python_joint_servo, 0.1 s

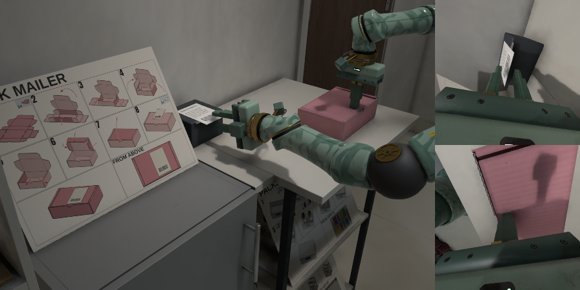R joints 90 8 -86 76 115 -110 14, 527 0 74, 1 0 -100, 100 0 1, 0. L joints 55 41 -56 73 -18 -25 3, 742 325 78, 98 -4 -18, -18 0 -98, 24. Torso joints 280. Base. Camera 110 1054 542, 57 -66 -49, -76 -66 -1
right.servo_j([1.567, 0.136, -1.497, 1.326, 1.999, -1.918, 0.237])
right.gripper.move(0.000)
left.servo_j([0.953, 0.714, -0.969, 1.279, -0.308, -0.437, 0.045])
left.gripper.move(0.024)
torso.move(0.280)
base.move(0.000, 0.000, 0.000)

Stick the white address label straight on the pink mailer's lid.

right.servo_j([1.554, 0.132, -1.501, 1.315, 1.987, -1.910, 0.227])
left.servo_j([0.966, 0.695, -0.970, 1.242, -0.315, -0.419, 0.040])
